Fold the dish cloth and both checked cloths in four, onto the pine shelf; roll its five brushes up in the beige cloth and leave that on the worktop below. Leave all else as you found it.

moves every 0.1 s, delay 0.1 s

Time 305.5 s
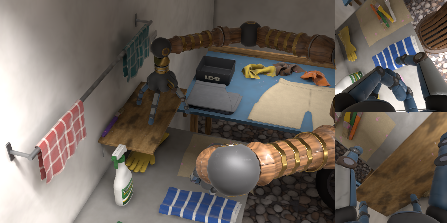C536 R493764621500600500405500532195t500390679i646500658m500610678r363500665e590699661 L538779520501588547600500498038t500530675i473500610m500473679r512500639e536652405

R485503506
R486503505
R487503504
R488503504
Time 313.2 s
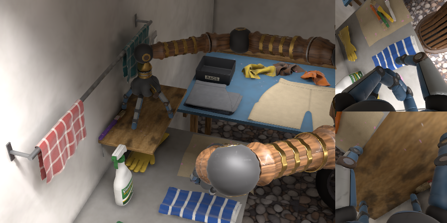C536 R476771622501600499405501533195t500390679i646500658m500610678r363500665e578700648 L537779520501588547600500498038t500530675i473500610m500473679r512500639e536652405

hold
hold
hold
R501499500
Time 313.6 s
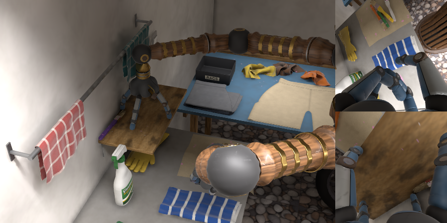C536 R474772622501600500405501533195t500390679i646500658m500610678r363500665e576700646 L537779520501588548600500498038t500530675i473500610m500473679r512500639e536652405

R501499499
R501499497
R501500497
R501500497
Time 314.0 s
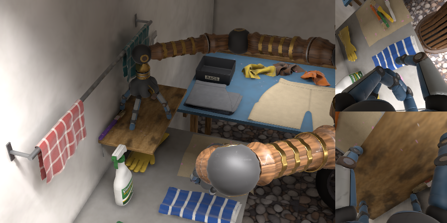C536 R474772621500600500405501533195t500390679i646500658m500610678r363500665e576700646 L537779520501588547600500498038t500530675i473500610m500473679r512500639e536652405

R502499496
R504499496
R505499496
R504499496
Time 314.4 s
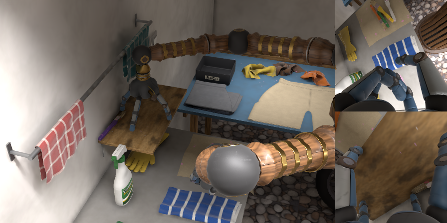C536 R474772619500600500405500533195t500390679i646500658m500610678r363500665e576700645 L537779520501588548600500498038t500530675i473500610m500473679r512500639e536652405

R504499496
R504499497
R504499497
R504499497
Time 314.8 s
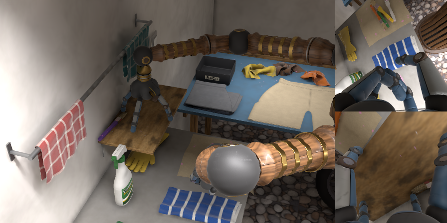C536 R475772618500600500405500533195t500390679i646500658m500610678r363500665e576701646 L537779520501588548600500498038t500530675i473500610m500473679r512500639e536652405

R504499498
R503499498
R503499499
hold
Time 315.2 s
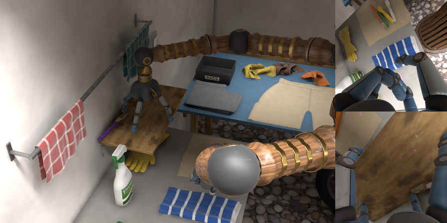C536 R476772616500600500405500533195t500390679i646500658m500610678r363500665e577701646 L538779520501588547600500498038t500530675i473500610m500473679r512500639e536652405

hold
hold
R500499500
R498499501
R497499501
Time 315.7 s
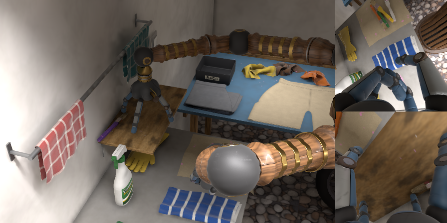C536 R476772616501600500405501533195t500390679i646500658m500610678r363500665e577701646 L538779520501588547600500498038t500530675i473500610m500473679r512500639e536652405

R497499500
R498499499500499500500
R498499499500498500500
R497499498500498501500
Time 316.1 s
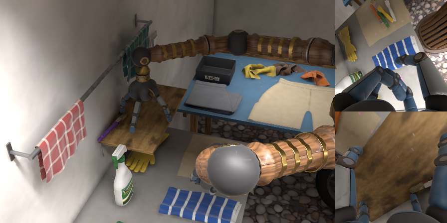C536 R474772616501600500405501532195t500390679i646500658m500610678r363500665e575701644 L537779520501588547600500498038t500530675i473500610m500473679r512500639e536652405

R497499497500498501500
R498499496500498500500
R499499495500498500500
R500499493500498500500
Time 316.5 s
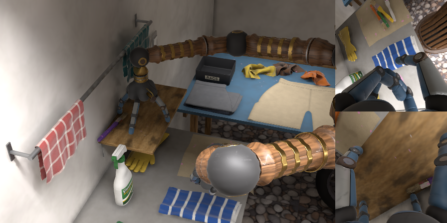C536 R472772615501600499404501529195t500390679i646500658m500610678r363500665e573700642 L538779520501588547600500498038t500530675i473500610m500473679r512500639e536652405

R501499493500498500500
R501499493500498501500e495497494
R503499494500498501500
R506499495500498500500
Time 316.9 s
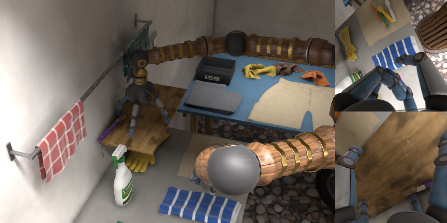C536 R471772612500600500403500526195t500390679i646500658m500610678r363500665e572700641 L537779520501588548600500498038t500530675i473500610m500473679r512500639e536652405

R508499496500498500500
R509499496500497500500
R510499496500497500500
R509500496499497500500
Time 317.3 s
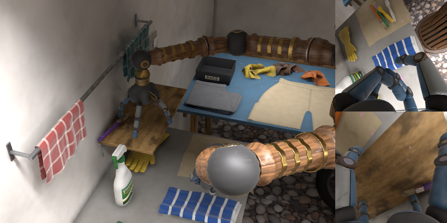C536 R474772609500600500402500522195t500390679i646500658m500610678r363500665e574700642 L537779520501588548600500498038t500530675i473500610m500473679r512500639e536652405

R508499497499497500500
R504499497500497500500
R500499497500497500500
R498499497500497499500
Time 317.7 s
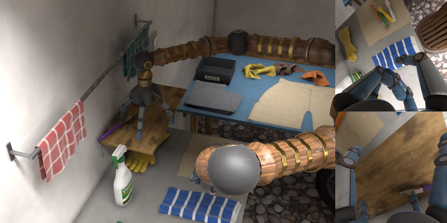C536 R476772607500600500401500517195t500390679i646500658m500610678r363500665e575701644 L538779520501588547600500498038t500530675i473500610m500473679r512500639e536652405

R498499498500497500500
R497499497500497500500
R497499496500497500500
R497499496500497500500
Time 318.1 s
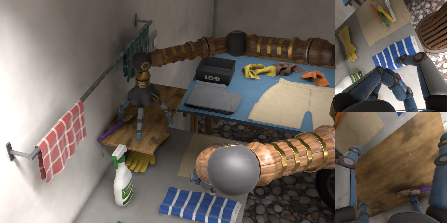C536 R474772606501600500401501513195t500390679i646500658m500610678r363500665e573701642 L537779520501588547600500498038t500530675i473500610m500473679r512500639e536652405

R497499498500497501500
R496499497500497501500
R496499497500497500500
R495499496500497500500
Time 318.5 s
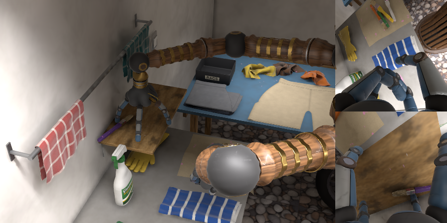C536 R472772604500600500400500508195t500390679i646500658m500610678r363500665e571700639 L538779520501588547600500498038t500530675i473500610m500473679r512500639e536652405

R495499496500497500500
R496499497500497500500
R496499496500497501500
R496499497500498501500
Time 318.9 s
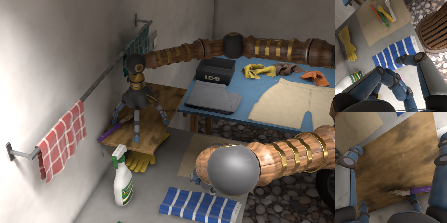C536 R469772603501600500400501503195t500390679i646500658m500610678r363500665e569700635 L537779520501588548600500498038t500530675i473500610m500473679r512500639e536652405

R497499497500498500500
R497499496500498500500
R498499495500498501500
R499499496500498501500
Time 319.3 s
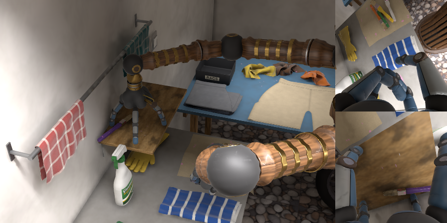C536 R466772601501600500400501499195t500390679i646500658m500610678r363500665e567699632 L537779520501588547600500498038t500530675i473500610m500473679r512500639e536652405

R499499496500498500500
R498499496500498500500
R499499496
R499499496500499501500
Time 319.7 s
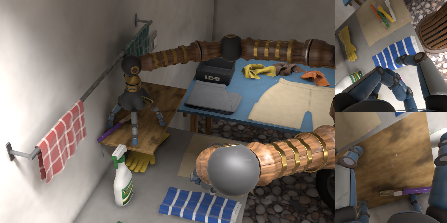C536 R465772599501600500400501496195t500390679i646500658m500610678r363500665e566699629 L537779520501588548600500498038t500530675i473500610m500473679r512500639e536652405

R500499497e494496492
R500499498500499500500
R500498498500499500500
R501499498500499500500
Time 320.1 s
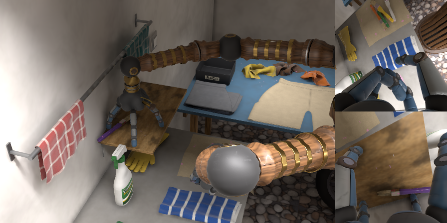C536 R464772597500600500400500495195t500390679i646500658m500610678r363500665e565698628 L537779520501588548600500498038t500530675i473500610m500473679r512500639e536652405

hold
hold
hold
R503499500t500506500m500493501r491500492
Rt500512500m500488501
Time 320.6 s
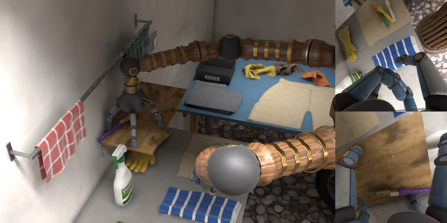C536 R464772596500600500400500494195t500390679i646500658m500610678r363500665e564698627 L537779520501588548600500498038t500530675i473500610m500473679r512500639e536652405

R504499500t500512500m500487500
R504499499t500509500m500489500
Rt500506500m500489500
R503499499t500505500m500489500
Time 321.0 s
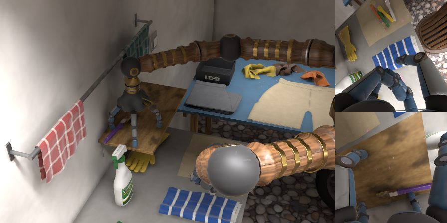C536 R465772596500600500400500494172t500404679i646500658m500595679r359500662e565698628 L537779520501588548600500498038t500530675i473500610m500473679r512500639e536652405

R504499499t500505500m500489500
R504499499t500507500m500489500
Rt500508500m500496500
R503499500t500508500m500496500
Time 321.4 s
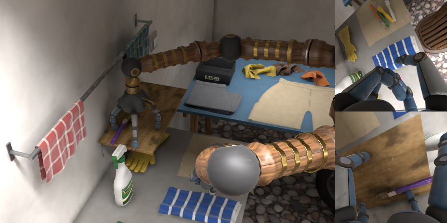C536 R465772595500600500400500494154t500410679i646500658m500584679r359500662e565698628 L537779520501588548600500498038t500530675i473500610m500473679r512500639e536652405

R503500499t500508500m500496500
R503500499t500508500
R504499499t500499500i498500501m501494500r496500496
R504499499t500501500i494500505m501489500r500501500
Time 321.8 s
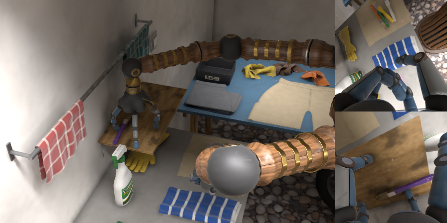C536 R466772594500600500400500494139t500421679i646500658m499579679r359500662e565698629 L537779520501588548600500498038t500530675i473500610m500473679r512500639e536652405

Rt500502500i492500506m501488500r505500504
R503499500t500506500i492500506r507500505
R504500499t500502500i505500496m500506500r495500496
R504500499i507500494m500510500
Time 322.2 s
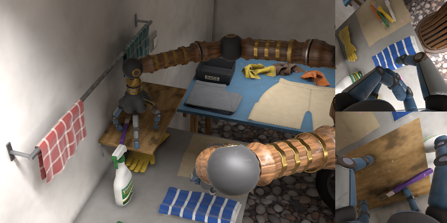C536 R466772594500600500400500494126t500423679i638500664m500569679r368500669e565699629 L537779520501588548600500498038t500530675i473500610m500473679r512500639e536652405

R503500499m500512500
R503500499m500509500
R503499499r495500496
R503499499
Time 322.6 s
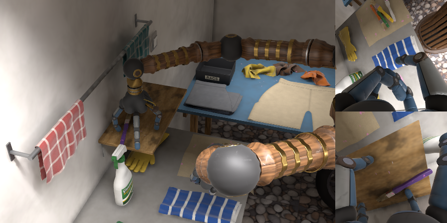C536 R467772593500600500400500494137t500423679i645500658m500580679r357500661e566699630 L538779520501588548600500498038t500530675i473500610m500473679r512500639e536652405

R503500499i501500500
R503500499m500499500
Rm501498500r497500497
Rm501497500
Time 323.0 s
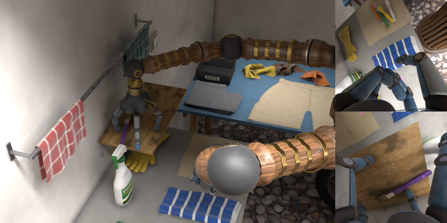C536 R468772593500600500400500494140t500423679i647500657m499582679r356500660e566699630 L537779520501588548600500498038t500530675i473500610m500473679r512500639e536652405

Rm501496500
Rm501495500
Rm501495500
R503499501m501495500
R503499503
R503499506500501500500m500497500
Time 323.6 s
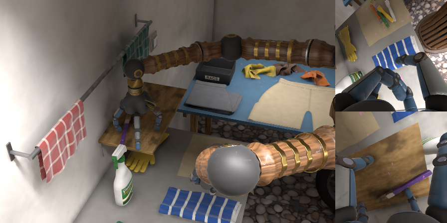C536 R468772593500600500400500494135t500423679i646500657m501577679r356500660e566699630 L537779520501588548600500498038t500530675i473500610m500473679r512500639e536652405

R504499507500502500500
R504498506m499499500
R503498504m499501500
R502499502
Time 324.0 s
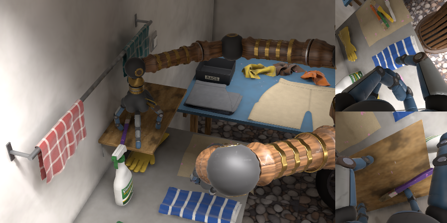C536 R469772595500600500400500496133t500422679i646500657m500575679r356500660e567699632 L537779520501588548600500498038t500530675i473500610m500473679r512500639e536652405

Rm500502500
hold
Rt500502499m500497500r498500498
Rt500507499m500491500
R503499500500501500500t500511499m500488500
Rt500512500m500488500r497500497
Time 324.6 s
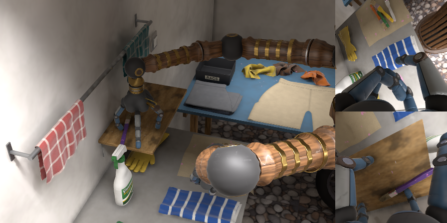C536 R469772595500600500400500496133t500424679i646500657m500576679r357500660e567699632 L537779520501588548600500498038t500530675i473500610m500473679r512500639e536652405

R503499500t500512500m500488500
R504499500t500511500m500488500
R504499500t500511500m500488500
R503499500499501500500t500511500m500488500
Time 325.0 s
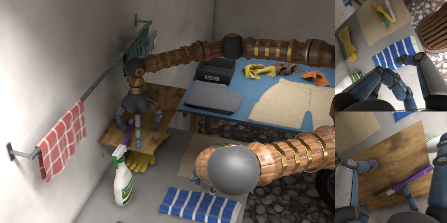C536 R469772595500600500400500497104t500438678i646500657m500562679r358500661e567699632 L537779520501588548600500498038t500530675i473500610m500473679r512500639e536652405

R503499500t500511501m500488499
R503499500t500501500m500498500
R503499500t500504499i497500502m500493498r498500498
R503499500500501500500t500504498i499500500m500497499r496500496
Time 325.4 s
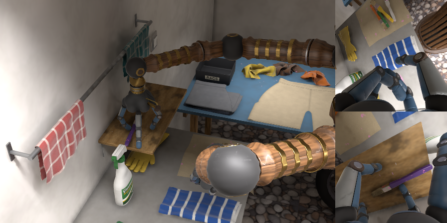C536 R470772595500600499400500498077t500452679i646500657m500548678r358500661e568700633 L537779520501588548600500498038t500530675i473500610m500473679r512500639e536652405

R503499500t500504500r496500497
R504499499t500500501i502500498r495500495
Rt500502500m500498500r496500496
R503499500500501500500t500501499m500499500
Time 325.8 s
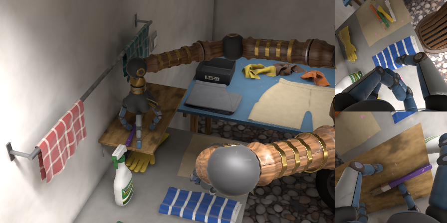C536 R470772594500600499400500499071t500454678i645500658m500545677r357500661e568700633 L537779520501588548600500498038t500530675i473500610m500473679r512500639e536652405

R503499500
R503499500
R503499500
R504499500
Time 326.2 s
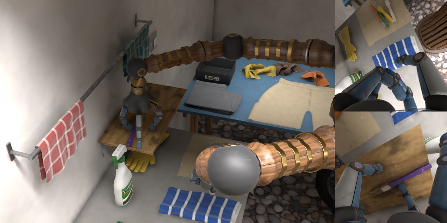C536 R471772594501600500400501500070t500455677i646500657m500544677r355500658e568700634 L537779520501588548600500498038t500530675i473500610m500473679r512500639e536652405

R504499500500501500500
R503499500
R503499500
R503499500
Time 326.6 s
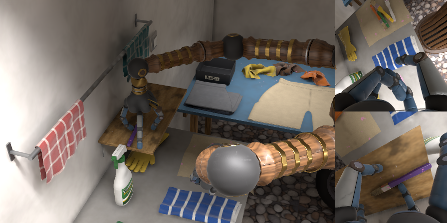C536 R472772594501600500400501501070t500455677i646500657m500544677r354500658e568700634 L537779520501588548600500498038t500530675i473500610m500473679r512500639e536652405

R503499500500501500500
R503499500
R503499500
R503499500
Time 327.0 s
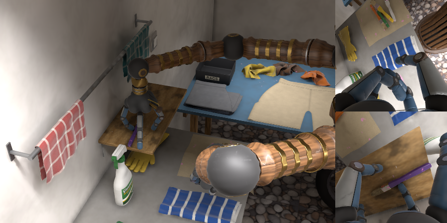C536 R472772593501600500400501501070t500455677i646500657m500544677r354500658e569700634 L537779520501588548600500498038t500530675i473500610m500473679r512500639e536652405

hold
hold
hold
R501499501500501500500t500503496m500498496
R500499501500502500500t500508491m500492489
